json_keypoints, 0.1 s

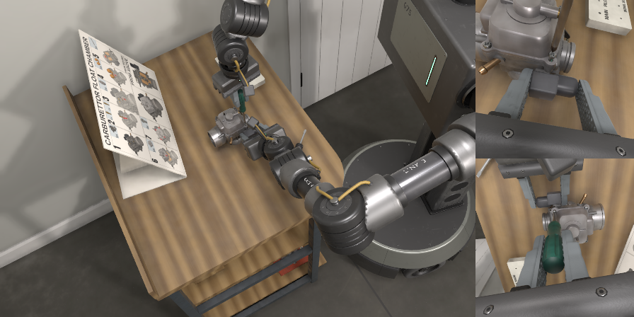R 537 -100 982, 0 0 -100, 93 36 0, 18. L 523 -86 834, 19 -79 -58, -97 -24 0, 50. Base. Camera 623 654 1989, -3 -50 -86, -96 26 -12
{"right": {"points": [537.1, -100.0, 1101.5, 519.9, -107.0, 981.5, 555.1, -93.3, 981.6]}, "left": {"points": [499.9, 9.2, 902.8, 489.2, -94.5, 833.7, 557.4, -77.7, 833.6]}, "base": [0.0, 0.0, 0.000]}

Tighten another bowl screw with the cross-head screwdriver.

{"right": {"points": [537.3, -100.0, 1096.3, 524.6, -105.3, 976.3, 550.8, -95.0, 976.4]}, "left": {"points": [499.7, 9.0, 902.7, 493.8, -93.5, 833.5, 552.9, -78.9, 833.6]}}
